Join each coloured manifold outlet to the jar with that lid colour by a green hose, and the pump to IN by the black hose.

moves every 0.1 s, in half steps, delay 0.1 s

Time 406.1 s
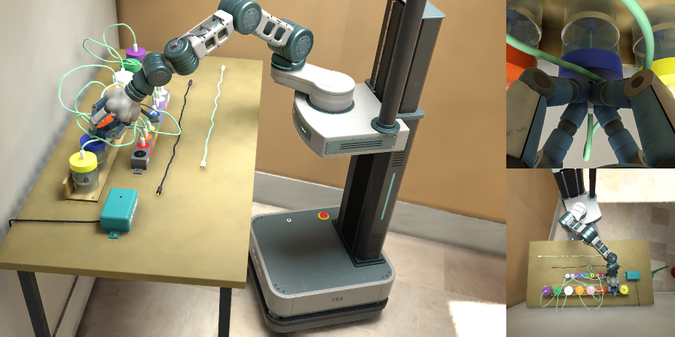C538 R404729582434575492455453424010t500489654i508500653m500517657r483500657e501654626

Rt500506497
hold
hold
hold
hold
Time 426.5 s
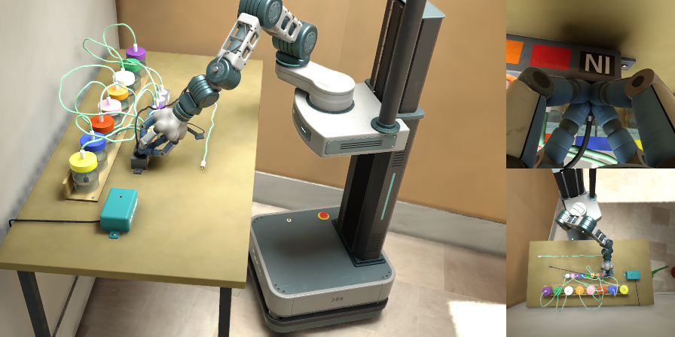C538 R436747589436576496455459421008t500488654i509500653m500515656r486500656e515649626

R488484499496500478500t500488504i513500504m500511502r489500503
R486484499496500474500t500490503i510500503m500509502r489500503
R488486497496500478500m500503500
Rt500499500i502500500r495500501
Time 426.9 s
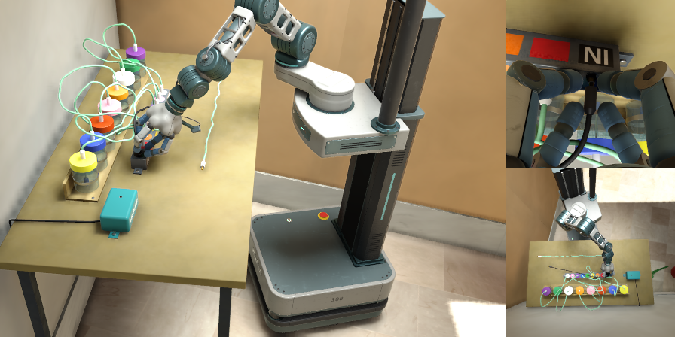C538 R435745589446584495450463422031t500475658i523500657m500525658r476500658e512647630

Rt500502500m500499500
Rt500502499i499500500m500499500r499500500
hold
Rt500506500i495500500m500495500r505500500
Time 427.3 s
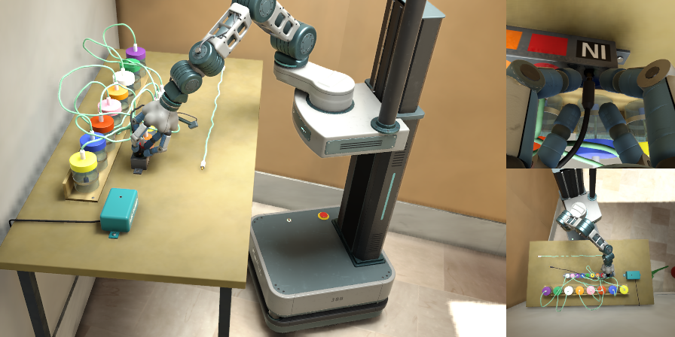C538 R434744588450587494448465422031t500475658i525500658m500525658r472500658e510647630

R500502502t500512500i488500500m500488500r513500499
R500504502m500488500r514500499
R500508502498500498500t500506500i494500500m500494500r507500500
R502510500t500503499i495500498m500494498r506500498
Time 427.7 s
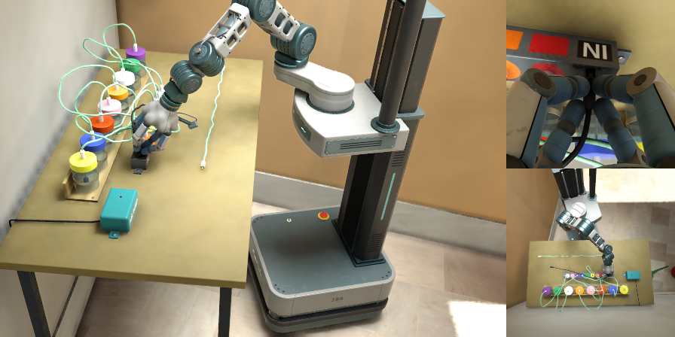C538 R434744589450586494448465422012t500486658i515500658m500517659r480500659e510647631

R502514500t500510495i485500492m500483491r518500491
R504514498t500516491i477500486m500473484r528500484
R504514498t500514492m500475485
R504518498
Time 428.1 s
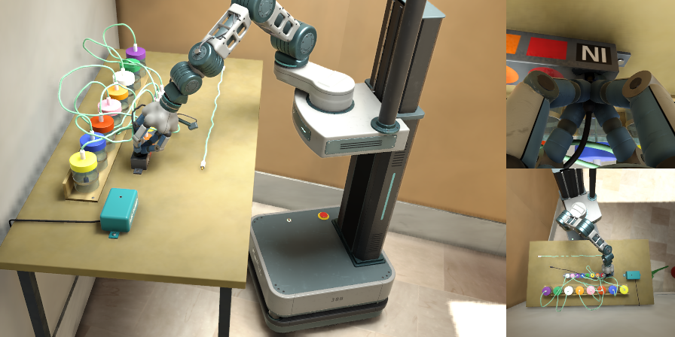C538 R434745589450586493448464423006t500490656i509500655m500515658r482500658e510647631

R502522500
R502526500502498498500i481500488m500475485r526500485
R502530500t500514492i481500487m500474484r527500484
R502528500i480500487e496518496
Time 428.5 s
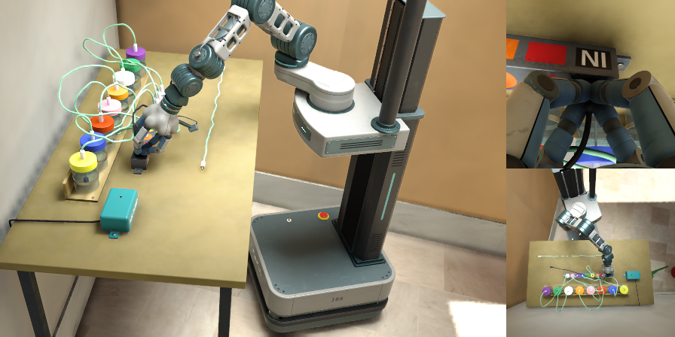C538 R434747588450586493449464422006t500490656i509500655m500515657r482500658e510648630

Rm500473484r528500484
Rt500514491i479500486m500473483r528500483
Rm500472483r529500483
Rt500515491r529500482
Rt500517490i476500483m500469480r532500480
R504522500t500518489i474500482m500467478r534500478
R502510500
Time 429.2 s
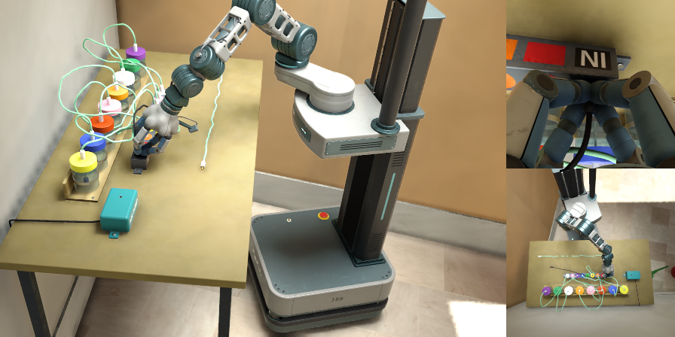C538 R434747588449586493449463422006t500490655i509500655m500515657r482500658e510649630

R502500500
R502494500
R504494500i475500482m500468478
R504498500m500468479r533500479
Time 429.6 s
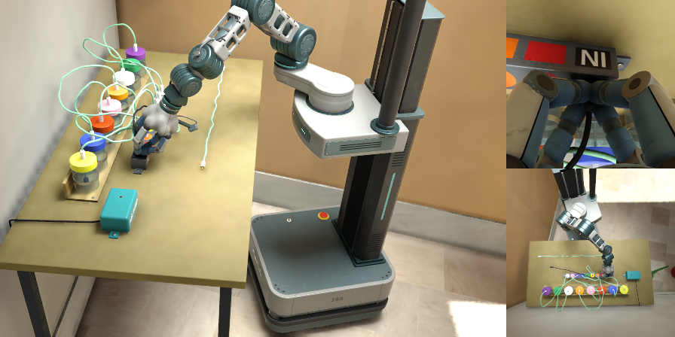C538 R434747588451587493449465422006t500490655i509500655m500515657r482500658e510648630

R502502500t500517489m500469479r532500479
Rt500517490i476500483
Rm500470480r532500480
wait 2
R500500500t500515491i479500485m500472482r529500482
R500498500t500504496i492500493m500485490r517500490
R512484501t500491501i508500501m500502498r501500498
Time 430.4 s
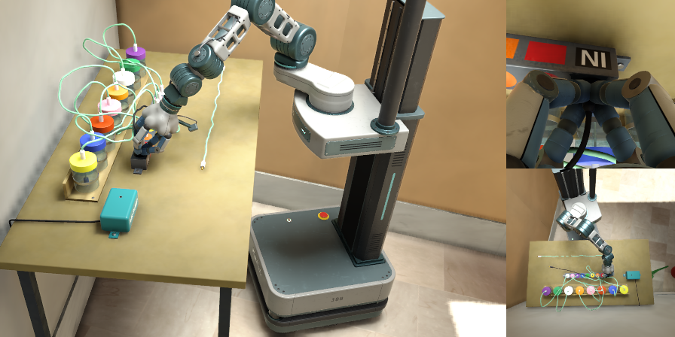C538 R434747588451587493449465422006t500490656i509500655m500515657r482500658e510648630

R530466504t500486502i515500503m500510500r493500500
R559440505504496504500i514500503m500510500r494500499
R581422510510492505500m500507501r494500499
R593418515519490507500m500503500
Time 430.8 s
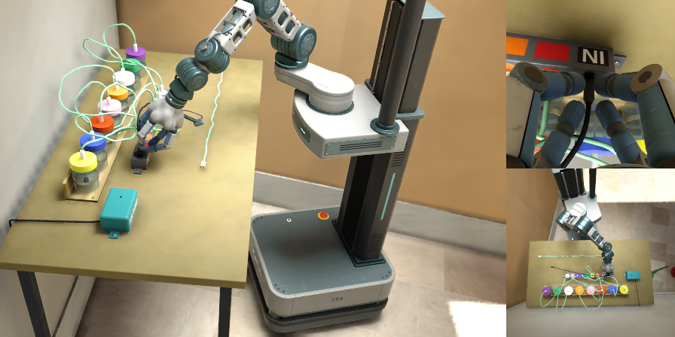C538 R440740589450586493450465421026t500477657i520500657m500522657r477500658e515643633

R598420522525486506500r499500500
R597426540530482504500i501500500m500499500r501500500
R589434565534482501500
R572450595538482499500
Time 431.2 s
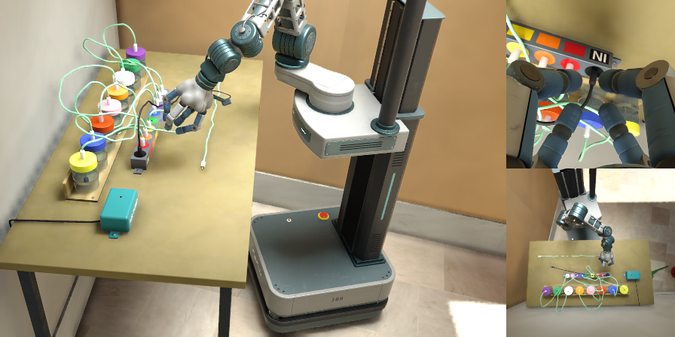C538 R460724594447585501460476412031t500476657i524500657m500525657r474500657e531632640

R553464614540480495500
R534480626543480489500
R522490629545480482500
R508500632546480476500
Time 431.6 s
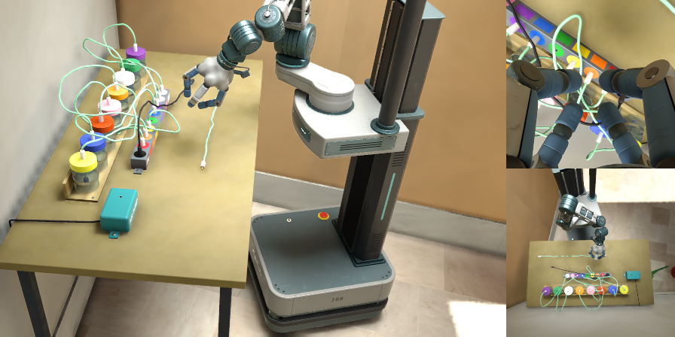C538 R472716616448584516473502404030t500475657i525500657m500524657r475500657e540626653

R499506635546478470500
R490514633545480464500
R484520630545482460500
R476526626543484455500
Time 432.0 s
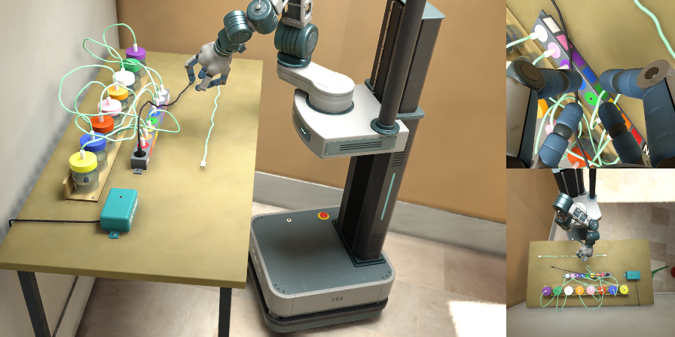C538 R473717644461585536492536407030t500475657i525500657m500524657r475500657e540625659

R468530625540484451500
R462534623538486447500
R457540620536488447500e389550465
R455548616534490447500e373570468
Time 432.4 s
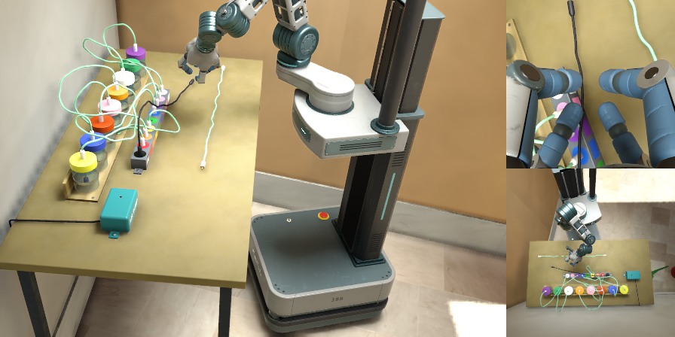C538 R468723670486582556520558421030t500475657i525500657m500524657r475500657e526629654

R455554616530492447500
R456564610526494452500
R462568599523496458500
R476564576518498469500
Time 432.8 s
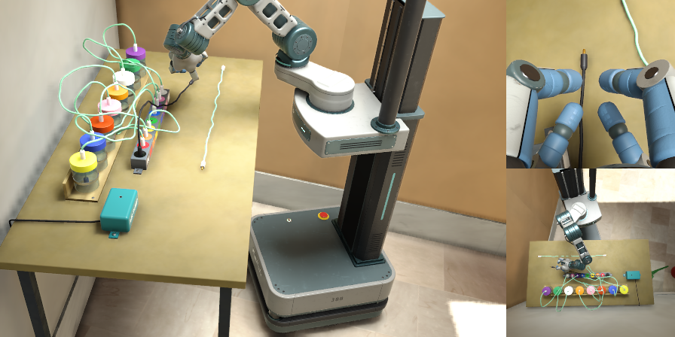C538 R460733694512569571547559435030t500475657i525500657m500524657r475500657e500645649

R488552551511498481500
R494530525
R499512508502498500500
hold
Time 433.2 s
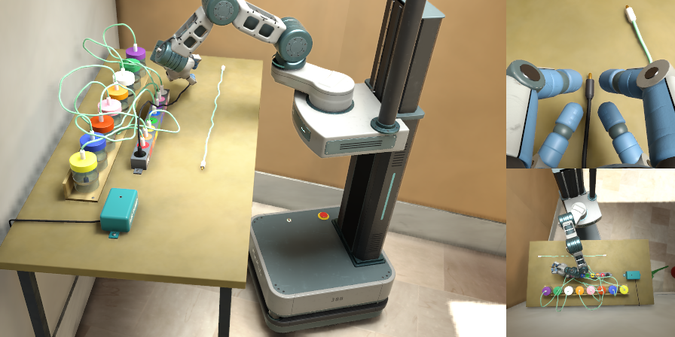C538 R458744706522561576557556439030t500475657i525500657m500524657r475500657e486658650

hold
hold
R503514514500502500500
R506528528500504500500
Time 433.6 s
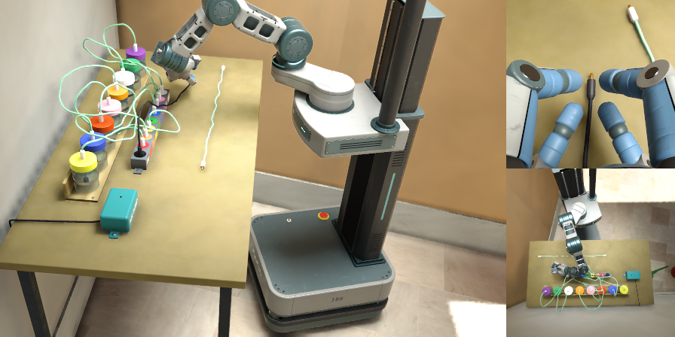C538 R457744706521560577557556440030t500475657i525500657m500524657r475500657e486658650

R509538537
R509542535502504502500
R508538525
R503530514
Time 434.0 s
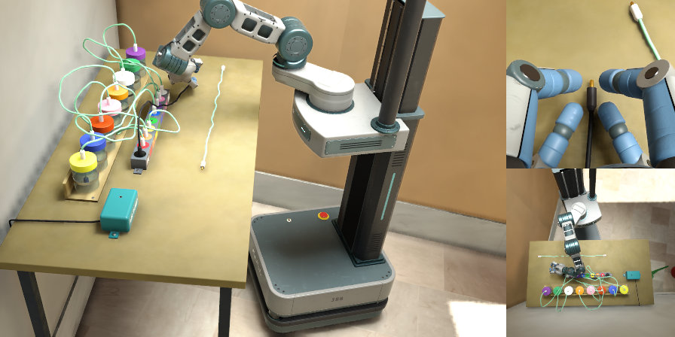C538 R459751713523560577555557439030t500475657i525500657m500524657r475500657e484663654

R500520506
R500514502
hold
Rm500502501r499500501
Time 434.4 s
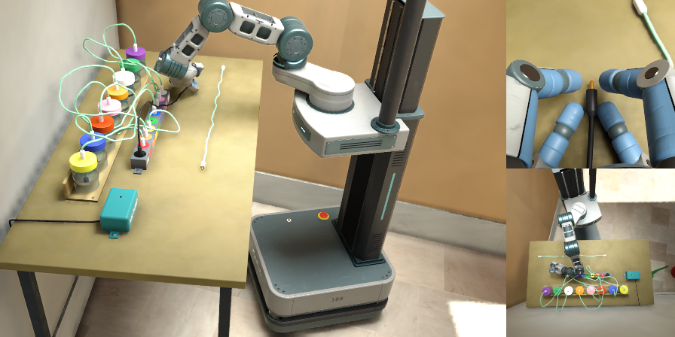C538 R460755715523560577555557439028t500475657i525500657m500523657r477500656e483666655

Rm500503501r498500502
Rm500504501r497500502
Rm500505502r496500502
hold
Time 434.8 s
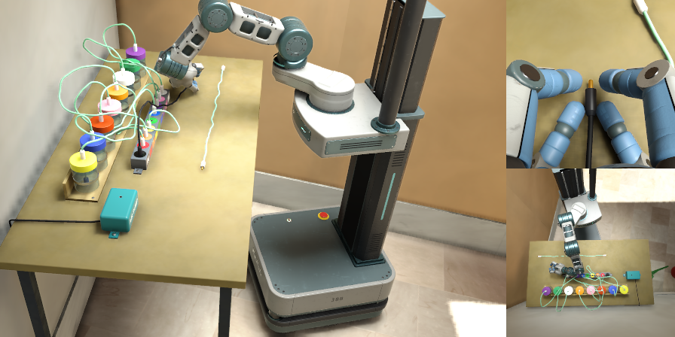C538 R460756715523560577555557439027t500475657i525500657m500522656r478500657e483666655

Rt500507500i493500500m500497502r504500502
R500508502t500502499i498500499m500501500r500500501
R500510502t500504498i493500497m500495498r505500498e502512504
Rt500504497i493500496m500494496r507500496
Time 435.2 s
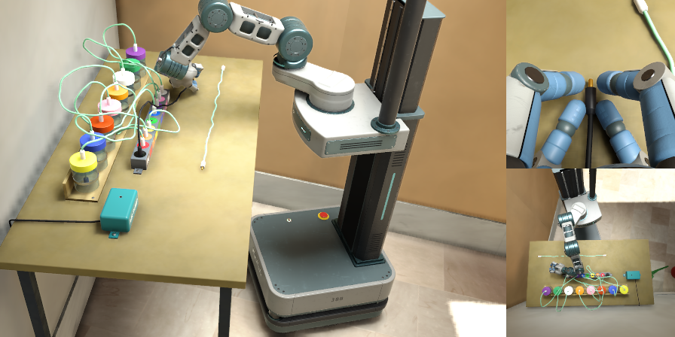C538 R460756715523560577555557439021t500479657i521500657m500520657r480500657e483666655

R500506502
R500500502t500503499i495500498m500494498r506500497
R500492502i498500499
R500480502i499500500
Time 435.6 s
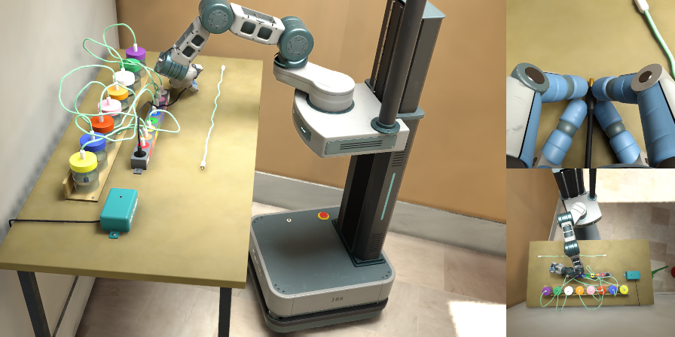C538 R459756715523560577555557439016t500483655i515500654m500519655r482500656e483667655

R500464500
R500446498
R500436498
R500456500
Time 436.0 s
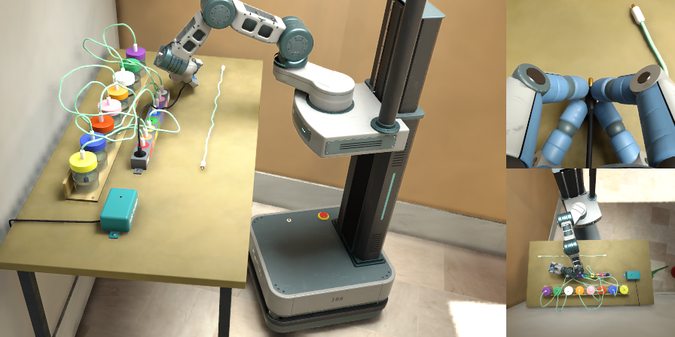C538 R459749715523560577555557439016t500484655i514500654m500519656r482500656e485662656

hold
hold
R500500500
hold
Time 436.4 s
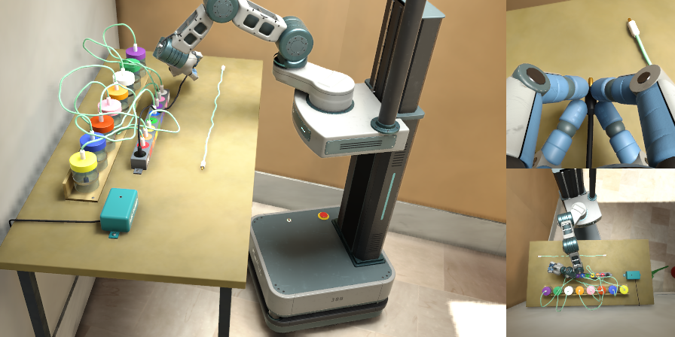C538 R459744715523560577555557439016t500484655i514500654m500519656r482500656e487659656

hold
hold
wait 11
R503496490493500511500
R506492477488500523500
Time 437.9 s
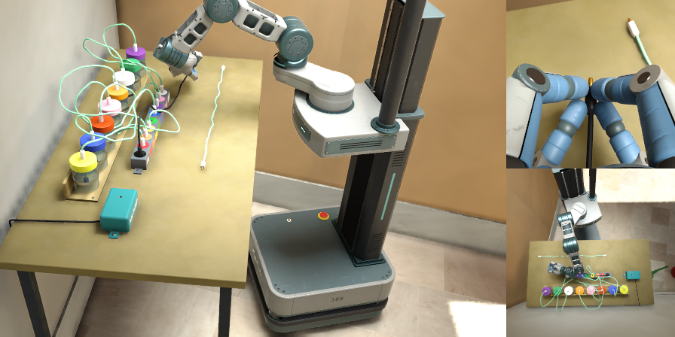C538 R459744715523560577555557439016t500484655i514500654m500519656r482500656e487659656

R512488471484502531500
R512488469484502531500
R510488469482502531500
R509488467482504531500e568456523
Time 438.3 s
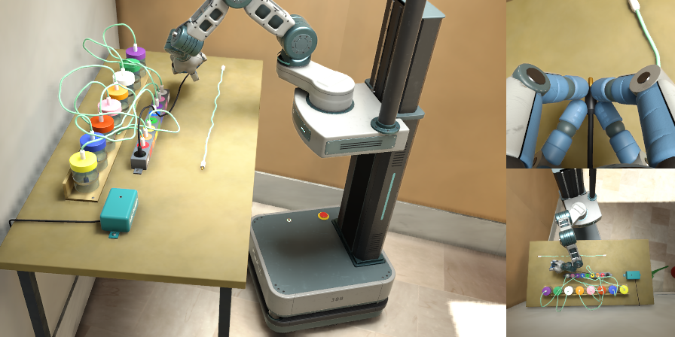C538 R461742709509571570541561433016t500484655i514500654m500519656r482500656e497648658

R509486467482506529500
R511488465480506530500
R511488463480504530500
R511486461480504528500
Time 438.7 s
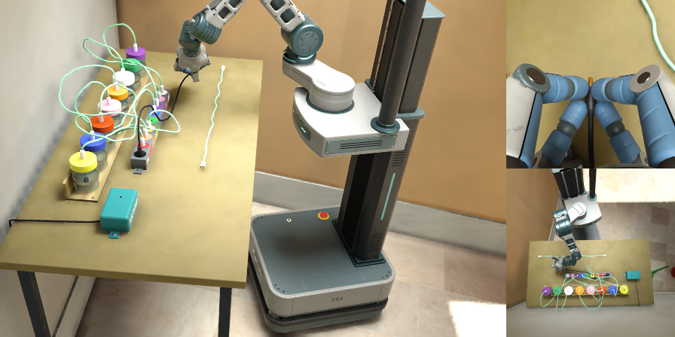C538 R462740701494580560525560424016t500484655i514500654m500519656r482500656e511639662

R509484461478506528500
R509486459478508528500
R511486457478508526500
R510484453478506526500
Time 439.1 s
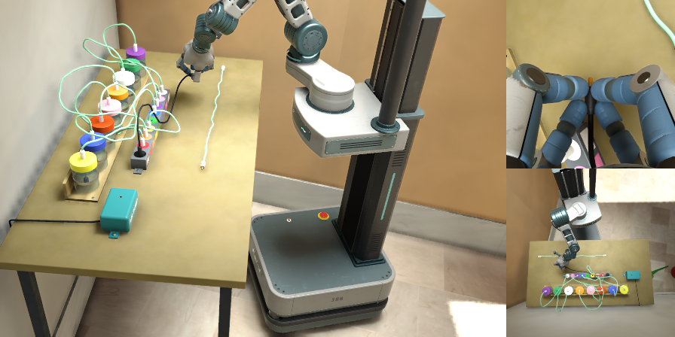C538 R464737692480585549510552415016t500484655i514500654m500519656r482500656e524632666

R510484451476508526500
R510484451476508524500
R508482447476508524500
R508482443476508524500
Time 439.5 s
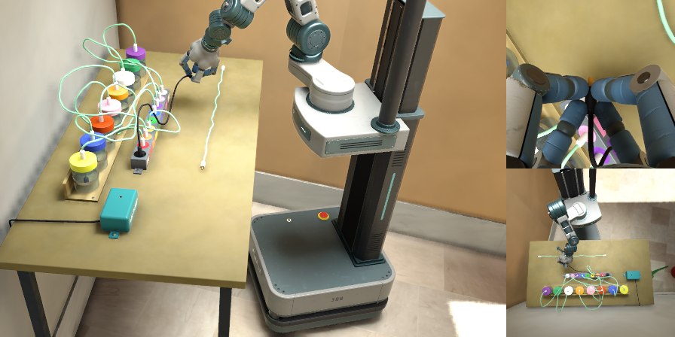C538 R466733682466587537497538407016t500484655i514500654m500519656r482500656e535628669

R509480441474510522500
R509480437474510520500
R509480431474510520500
R508478423471508518500
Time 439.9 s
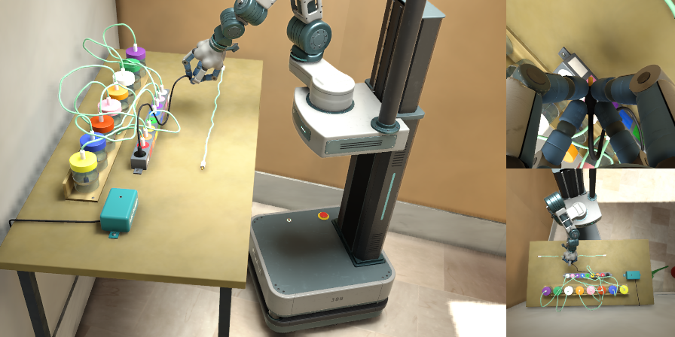C538 R467729669454585524485519403016t500484655i514500654m500519656r482500656e544625671

R508478419471510516500
R507476413471510516500
R506476403471510514500
R506474395471510512500e507502489
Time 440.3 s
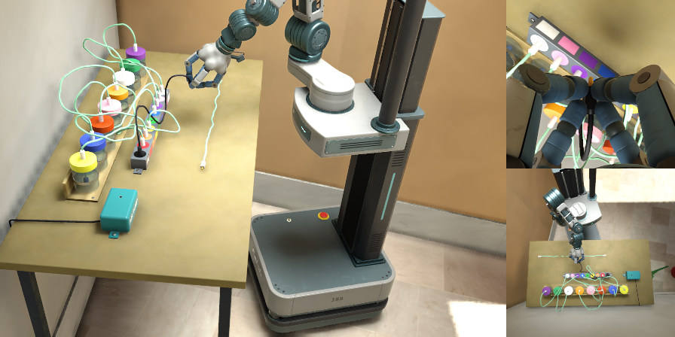C538 R468724651444582510477497403016t500484655i514500654m500519656r482500656e549624672

R504476393471510510500
R503478391473508510500
R499482390477506508500
R497484388480506506500
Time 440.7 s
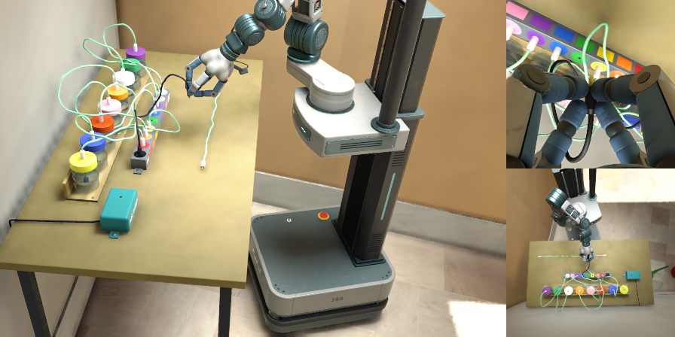C538 R469719628438579498471476407016t500484655i514500654m500519656r482500656e549624668

R495486388482506503500
R493488388482506503500
R491490388484504503500
R489492390488504503500
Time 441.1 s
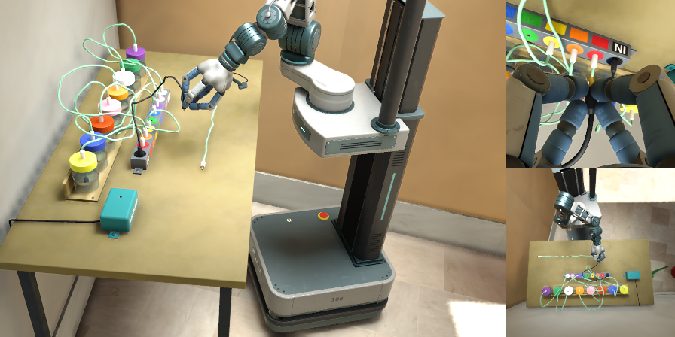C538 R467716605436576492468463413016t500484655i514500654m500519656r482500656e543625657

R487496389490502501500
R481498389490502501500e474526426
R477500389490502503500
R473502392492502503500
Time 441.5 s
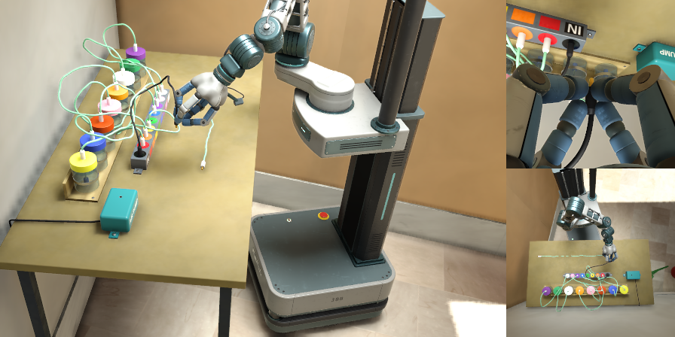C538 R464716581435575488466457416016t500484655i514500654m500519656r482500656e537629642

R467504392
R460506395496500500500
R450508402i499500500m500493497r506500498
R440512406496500502500
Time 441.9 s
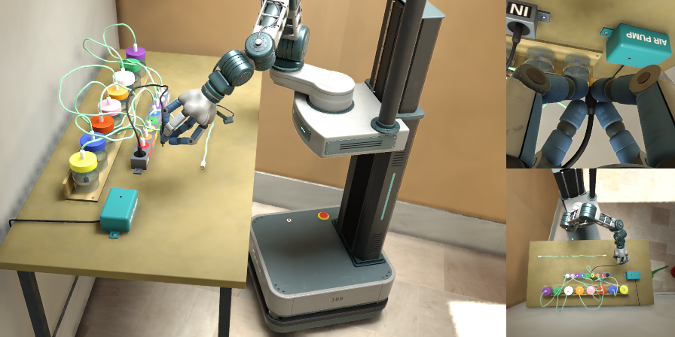C538 R456717559435575486465454418016t500484655i514500654m500519656r482500656e529636625

R431518413496500502500
R424524422r506500497
R421536436
R426546448e453560443
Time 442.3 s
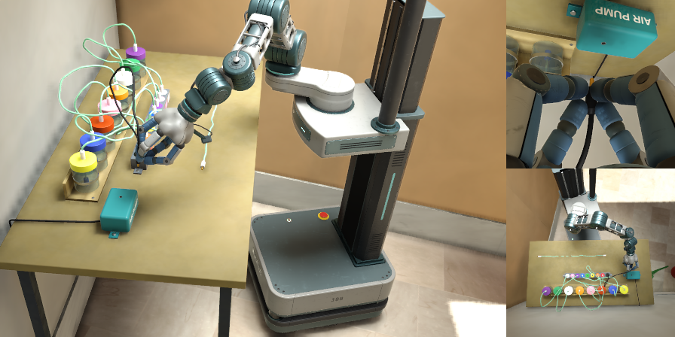C538 R442721542435574485465453419017t500484655i513500654m500519656r483500656e520645607

R447556468
R469562484
R488554495
R496540500
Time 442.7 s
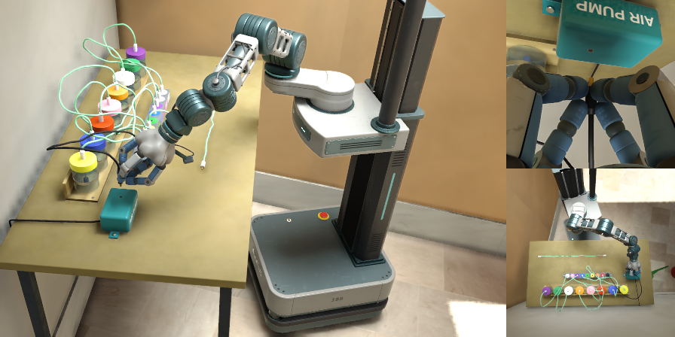C538 R432733535435574485465453419017t500484655i513500654m500519656r483500656e512656598

R500522502
hold
hold
hold
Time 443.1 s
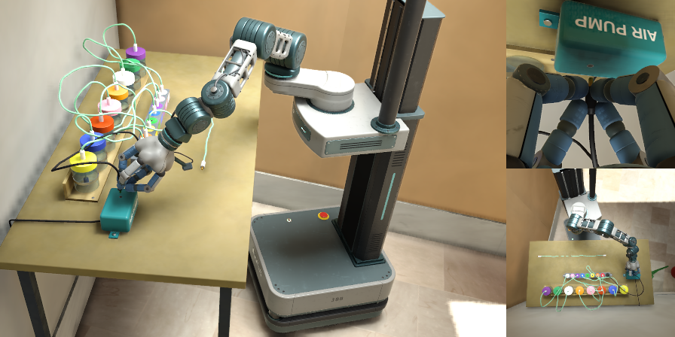C538 R432737535434574485465453419017t500484655i513500654m500519656r483500656e511658597

hold
R500506502498500500500
R500510502
R500514502
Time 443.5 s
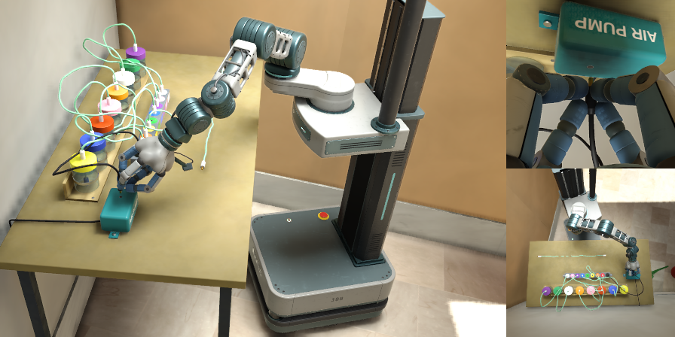C538 R432738536434574484465452419017t500484655i513500654m500519656r483500656e511658597

R500514500
R500512500
R498510500
R500510500
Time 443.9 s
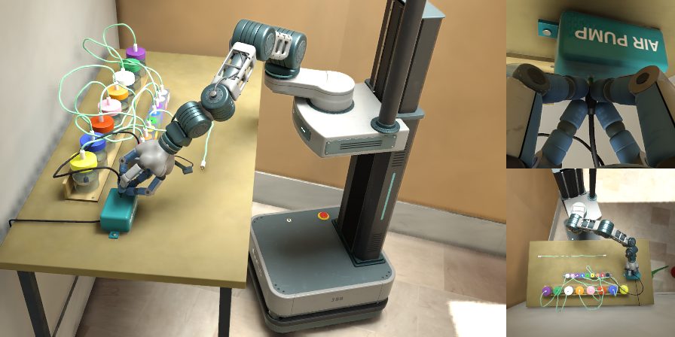C538 R432740536434574484465452420017t500484655i513500654m500519656r483500656e511660596

R500510500
hold
hold
hold
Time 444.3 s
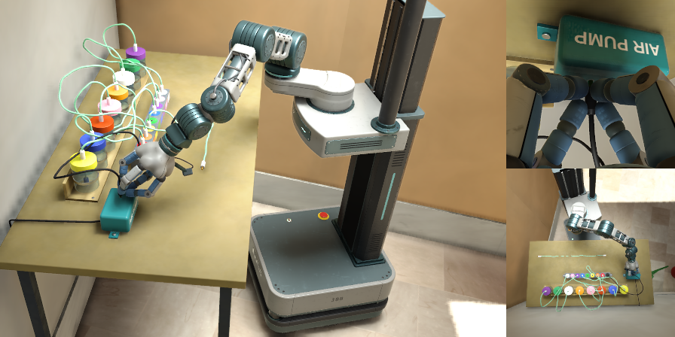C538 R432741536434573484466452420017t500484655i513500654m500519656r483500656e511660596

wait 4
R500508500t500502500i498500499m500490496r508500497
R500512500t500506497i492500495m500484492r514500493
R500516500t500506497i491500495m500483491r516500492
R500518502t500505497i492500496m500483491r516500492
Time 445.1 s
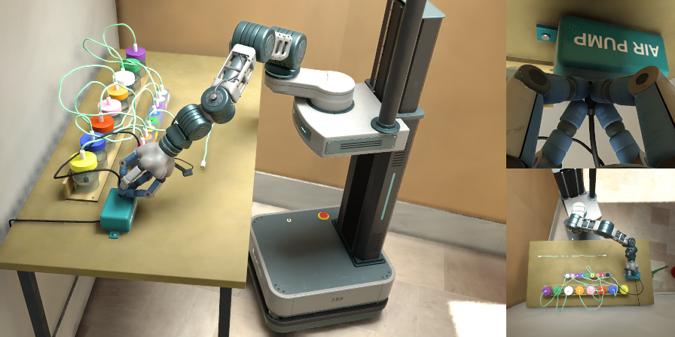C538 R432742536434573484466451420013t500486654i511500652m500519656r483500656e511661596

R498514502t500499501i501500501m500491496r508500496
Rt500494503i509500504m500498499r501500500
Ri508500504m500498500
Rt500498501i503500502m500495498r504500499
